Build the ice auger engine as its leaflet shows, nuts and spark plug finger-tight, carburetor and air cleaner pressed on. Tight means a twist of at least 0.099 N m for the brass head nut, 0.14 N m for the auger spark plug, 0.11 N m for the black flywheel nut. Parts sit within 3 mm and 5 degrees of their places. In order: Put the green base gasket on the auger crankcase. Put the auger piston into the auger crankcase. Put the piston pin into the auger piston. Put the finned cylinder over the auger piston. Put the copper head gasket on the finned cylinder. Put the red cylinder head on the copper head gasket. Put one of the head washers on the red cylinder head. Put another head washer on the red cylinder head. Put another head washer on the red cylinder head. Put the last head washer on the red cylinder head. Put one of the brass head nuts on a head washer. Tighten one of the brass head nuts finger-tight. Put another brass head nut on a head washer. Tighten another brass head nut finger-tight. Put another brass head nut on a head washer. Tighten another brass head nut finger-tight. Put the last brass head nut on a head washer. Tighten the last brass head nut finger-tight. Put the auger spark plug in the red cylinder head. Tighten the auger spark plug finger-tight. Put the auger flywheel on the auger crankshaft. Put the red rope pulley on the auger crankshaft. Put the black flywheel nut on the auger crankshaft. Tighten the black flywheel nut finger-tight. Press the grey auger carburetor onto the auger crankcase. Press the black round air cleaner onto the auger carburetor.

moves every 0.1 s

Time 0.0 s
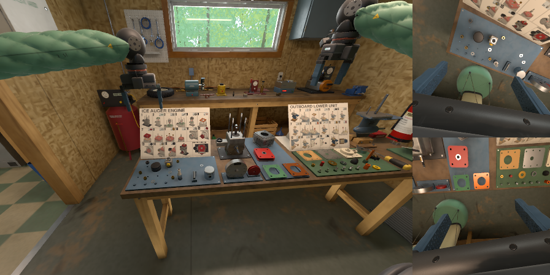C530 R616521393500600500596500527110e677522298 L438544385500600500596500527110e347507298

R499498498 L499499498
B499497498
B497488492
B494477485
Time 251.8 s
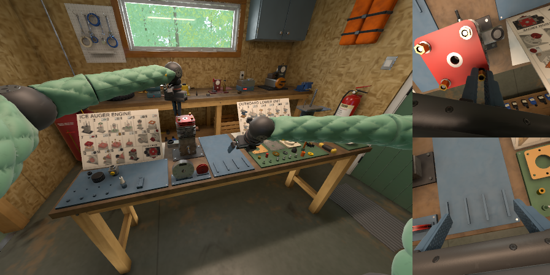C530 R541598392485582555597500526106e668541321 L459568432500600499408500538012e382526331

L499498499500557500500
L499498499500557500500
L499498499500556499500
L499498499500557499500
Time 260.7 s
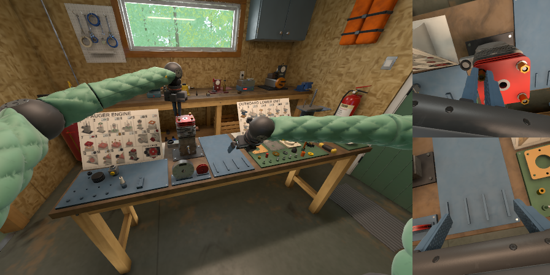C530 R541599392485582555597500526106e668541321 L459568432500600500598500483012e382534333

L499499498500500500509
hold
L500498499
L500498499500495500500
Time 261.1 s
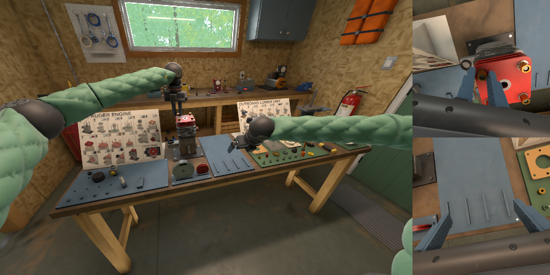C530 R541598392485582555597500526106e668541321 L459569432500600500598500482021e382534333

L500498499500476500500
L500498498500456500500e507497502
L499498498501446500500
L499498498501444500500
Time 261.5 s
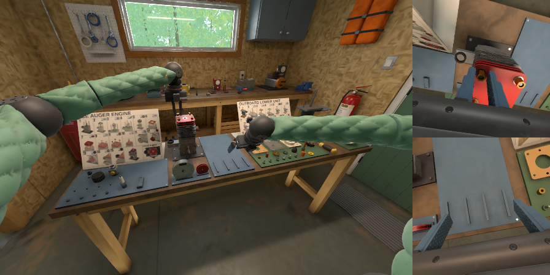C530 R541598392485582555597500526106e668541321 L460568431500600500597501526021e382532332

L499498499500443500500
L499499499500443500500
L500499499500444500500
L500498498500445500500
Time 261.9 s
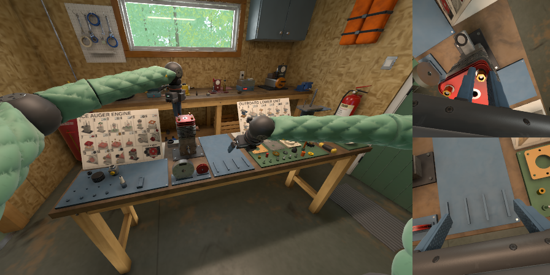C530 R541598392485582555597500526106e668541321 L459568432499600500536501593021e382530332

L499498498500443500500
L499498498501443500500
L499498499501443500500
L499498499500443500500e508496503
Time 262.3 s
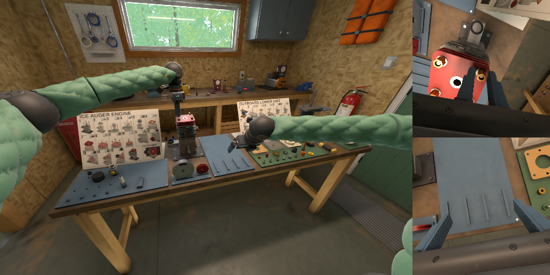C530 R541598392485582555597500526106e668541321 L459568432499600500454500589021e382528332

L499498498500445500500
L500498498500443500500
L500499498500444500500
L499498499500444500500
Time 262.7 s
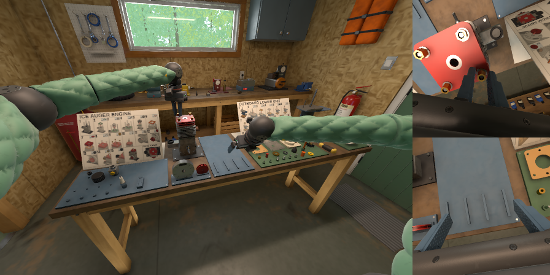C530 R541598392485582555597500526106e668541321 L460568431500600499403500526021e382526331

L499498499501443500500
L499498499501445500500e507495502
L500498498500443500500
L500498498500443500500
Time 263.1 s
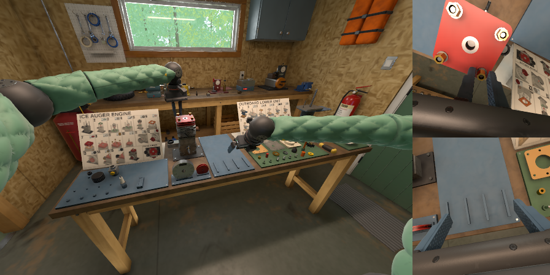C530 R541598392485582555597500526106e668541321 L460568432500600500416500446021e382522330

L499499499500443500500
L499498499500443500500
L499498498500443500500
L499498498500445500500e509494502
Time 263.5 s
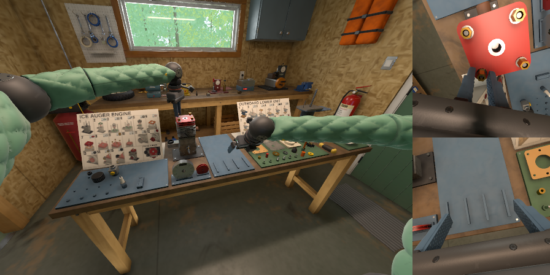C530 R541598392485582555597500526106e668541321 L460568432500600500484500401021e383519329

L499499498500455500500
L500498499500467500500
L499499499500482500500
hold
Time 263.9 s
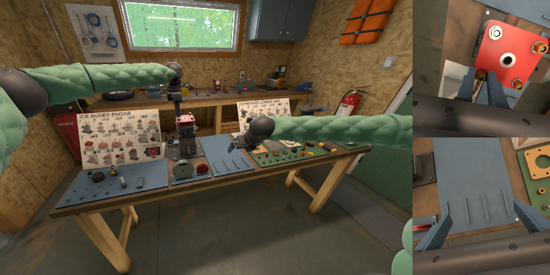C530 R541598392485582555597500526106e668541321 L460568432500600500534500406021e384515329

hold
L499498498500500499485
hold
L500498498500500500500
